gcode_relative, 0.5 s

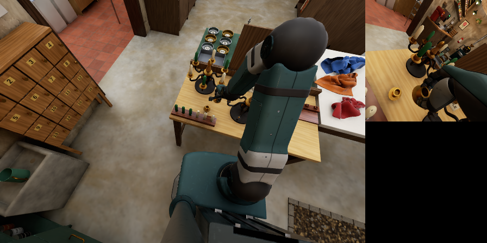R 531 60 167, 0 -3 -100, 99 14 0, 21, tips 15 29 124, 24 66 125, 7 65 125. Base. Camera 1 184 886, 43 8 -90, 17 -98 0

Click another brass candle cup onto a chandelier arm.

G91 G1 X16.4 Y-66.6 Z18.1 A-0.6 B-0.3 C-7.3 S6.1
